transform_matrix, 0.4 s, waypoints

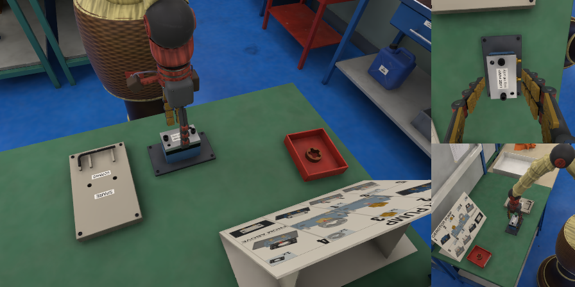R 522 150 103, 1 0 -100, -97 -26 -1, 70. Base. Camera 953 166 619, -59 11 -80, 11 99 5
matrix: 0.260 -0.966 0.008 0.522 -0.966 -0.260 0.004 0.150 -0.001 -0.009 -1.000 0.103; gripper: 0.070
base: 0.000 0.000 0.000

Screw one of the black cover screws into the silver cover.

matrix: -0.130 -0.992 0.004 0.515 -0.992 0.130 0.005 0.157 -0.005 -0.003 -1.000 0.123; gripper: 0.030
